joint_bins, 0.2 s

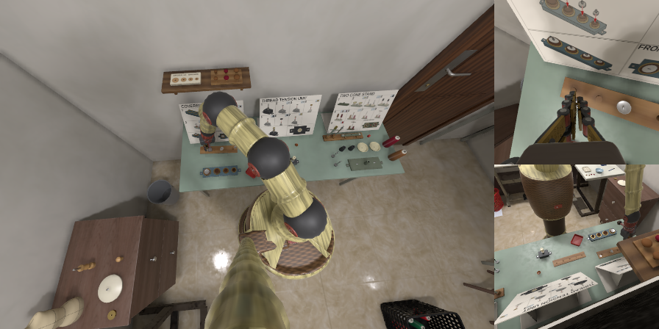R joints -30 57 27 72 37 14 -15, 611 381 70, 13 24 -96, 19 -96 -21, 1. Torso joints 413. Base. Camera 35 188 1127, 35 -6 -93, -17 -99 0

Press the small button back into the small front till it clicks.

123 137 104 144 71 128 202 0 128 128 128 128
